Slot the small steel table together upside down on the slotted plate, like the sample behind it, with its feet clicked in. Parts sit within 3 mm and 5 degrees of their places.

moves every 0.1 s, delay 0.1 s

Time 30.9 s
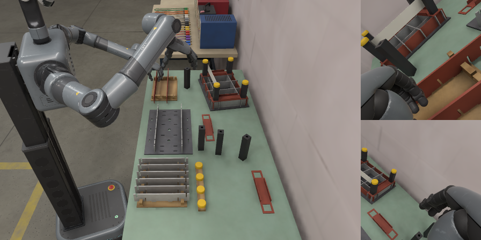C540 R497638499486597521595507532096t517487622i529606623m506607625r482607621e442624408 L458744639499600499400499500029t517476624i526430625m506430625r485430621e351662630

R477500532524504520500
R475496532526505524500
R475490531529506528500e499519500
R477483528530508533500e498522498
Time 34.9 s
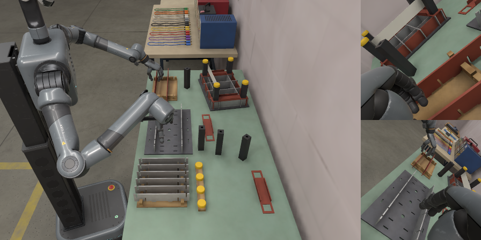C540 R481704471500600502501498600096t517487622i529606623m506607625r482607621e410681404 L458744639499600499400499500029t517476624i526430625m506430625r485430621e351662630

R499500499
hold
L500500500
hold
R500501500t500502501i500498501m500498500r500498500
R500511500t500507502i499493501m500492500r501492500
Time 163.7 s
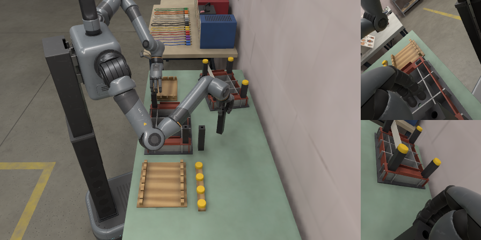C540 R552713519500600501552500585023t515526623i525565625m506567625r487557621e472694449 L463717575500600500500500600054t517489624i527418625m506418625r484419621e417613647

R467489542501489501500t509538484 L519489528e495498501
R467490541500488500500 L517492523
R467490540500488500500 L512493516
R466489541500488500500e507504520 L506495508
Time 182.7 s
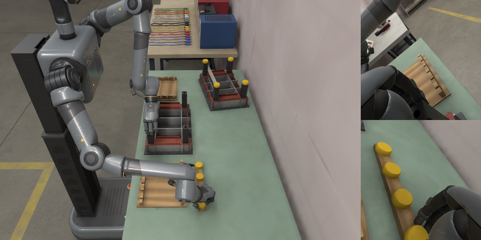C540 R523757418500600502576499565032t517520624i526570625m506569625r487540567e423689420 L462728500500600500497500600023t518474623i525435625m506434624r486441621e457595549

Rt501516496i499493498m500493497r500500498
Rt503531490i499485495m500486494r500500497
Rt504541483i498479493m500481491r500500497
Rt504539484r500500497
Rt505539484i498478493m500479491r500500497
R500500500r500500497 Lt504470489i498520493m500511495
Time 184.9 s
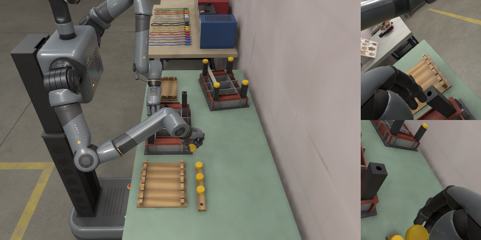C540 R513720469500600501576499565028t516524623i526569624m506569624r487542557e414696426 L466715517500600499498501600044t517484624i526423624m506423625r485423621e455586576

R490478548 L512500551e474542603
R491482548t507539483r500501499 L512501552e462550596
R491489545 L513504554
R493497538 L513507553501499501500
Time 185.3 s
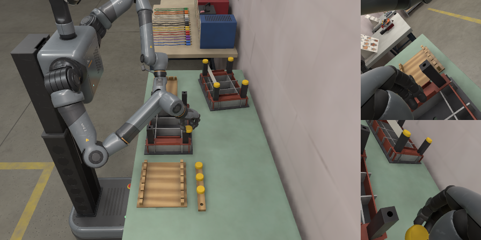C540 R509711490500600501576499565028t516524623i526569624m506569624r486542557e420698432 L471716539500600499498501600044t517484624i526423624m506423625r485423621e445602616

R495507524501500500500 L513508551
R498513511 L513506549e474514520
R499511503 L513504550e478508514
L513502551e481506511
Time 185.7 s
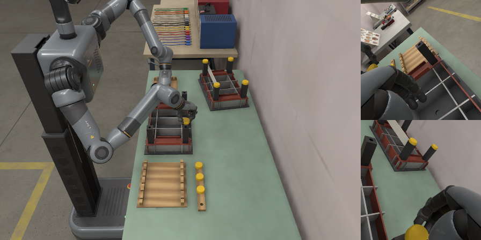C540 R507713502500600501576499565028t517524623i526569624m506568624r486543556e421699437 L476719561499600500498500600044t517484624i526423624m506423625r485423621e430613632

L513501552e483504509
L513501553e489506506
R500500500 L513501551e493504504
L513501547
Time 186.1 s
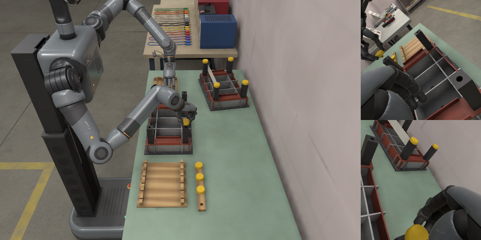C540 R507714502500600502576499565028t517524623i526569624m506568624r486543556e421700437 L482720584499600499498501600044t517484624i526423624m506423625r485423621e423615637

L511501541
L508501534
L507500527
L505500520
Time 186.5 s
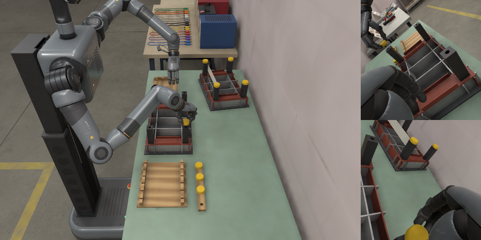C540 R507714502500600502576499565028t517524623i526569624m506568624r486543556e420699437 L486720600499600499498501600044t517484624i526423624m506423625r485423621e422617637

L503501511
L501500504
hold
hold
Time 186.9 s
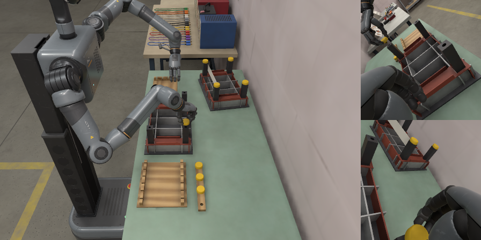C540 R507714502500600502576499565028t517524623i526569624m506568624r486543556e420699437 L488720607499600499498501600044t517484624i526423624m506423625r485423621e422618637

R499504500
R499509500
R500509500501500501500
R500506500
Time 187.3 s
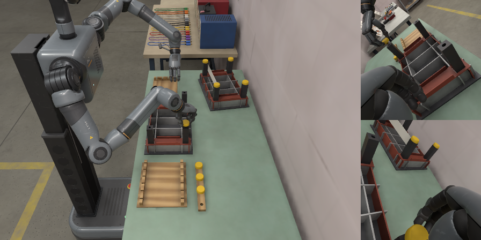C540 R506716502500600502576499565028t517524623i526569624m506568624r486543556e420700437 L488720607499600499498500600044t517484624i526423624m506423625r485423621e422618638

R500503500500500500500
R500503500
R500504500
R499505500
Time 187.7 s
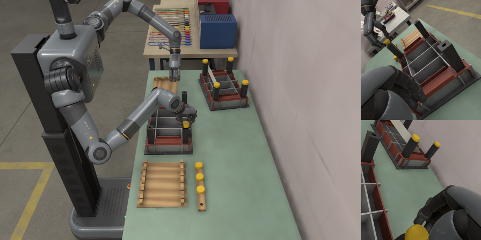C540 R507718502499600502576499565028t517524623i526569624m506568624r486543556e419700437 L488720607499600500498500600044t517484624i526423624m506423625r485423621e422618638

hold
hold
hold
R500502500
R500504500
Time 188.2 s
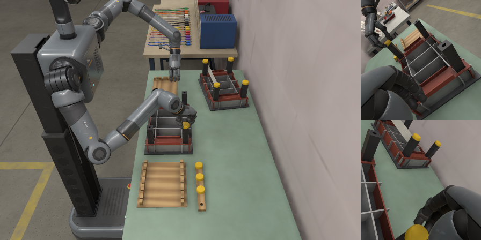C540 R506719502500600502576499565028t517524623i526569624m506568624r486543556e418700437 L488720607499600500498500600044t517484624i526423624m506423625r485423621e422618638

R499506500
R499506500
R499507500
R500507500
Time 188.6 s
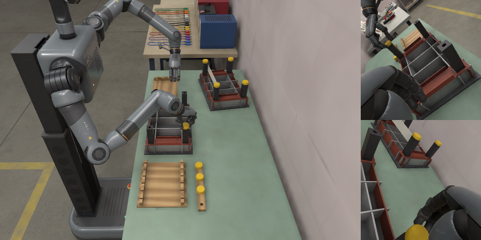C540 R506720502500600502576498565028t517524623i526569624m506568624r486543556e418700437 L488720607499600500498500600044t517484624i526423624m506423625r485423621e422618638

R499505500
R499502500
R500501500
hold
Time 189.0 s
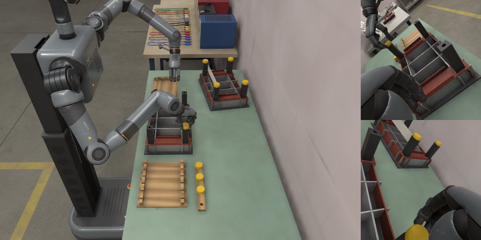C540 R506720502500600502576498565028t517524623i526569624m506568624r486543556e418700437 L488720607499600500498500600044t517484624i526423624m506423625r485423621e422618637

hold
hold
Rt503521494i499489497m500489496
R500500500t500499500i500499500m500499500
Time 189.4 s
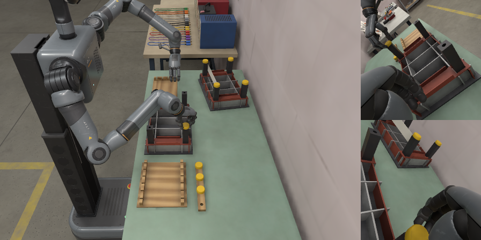C540 R506720502500600502576499565029t517524623i526569624m506568624r486543556e418700437 L488720607499600500498500600044t517484624i526423624m506423625r485423621e422618638

R500499500500500500500i500501500m500501500
Rt500499500i500502500m500502500
Ri500502500m500502500
Rt500499500i500503500m500503500
R500496500t500493500i501508500m500509500r500498504
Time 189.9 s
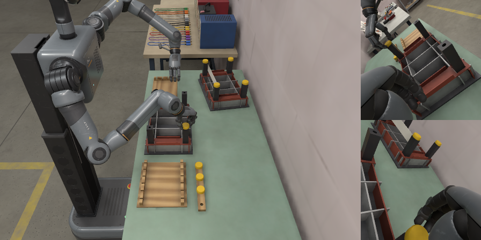C540 R507720502500600502576499565035t517520623i526572625m506571624r486543556e418700437 L488720607499600500498500600044t517484624i526423624m506423625r485423621e422618638

R500491500t500488500i501513500m500514500r500497506
R501482497t500490500i501509500m500510500r500498507
R502477492t500495500r500500506
R506481476i500501500r500500504e503497493
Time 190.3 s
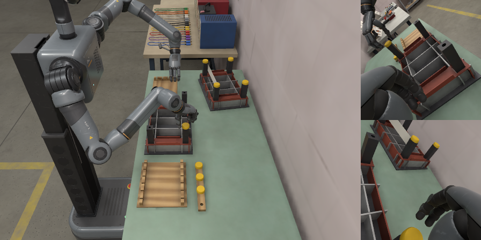C540 R507715501500600502576498565057t517510623i527583625m506584624r487540563e419700437 L488720607499600499498500600044t517484624i526423624m506423625r485423621e422618638

R509492460
R511504451r500500501
R511515451r500500501
R511525454499500500500
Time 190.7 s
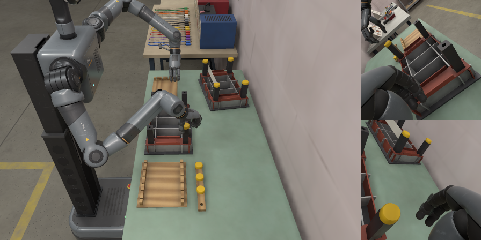C540 R511713484500600502576499565058t517509623i527584625m506584624r487540566e419698432 L488720607499600499498500600044t517484624i526423624m506423625r485423621e422618638

R510531457
R510534460
R510535461
R510533459
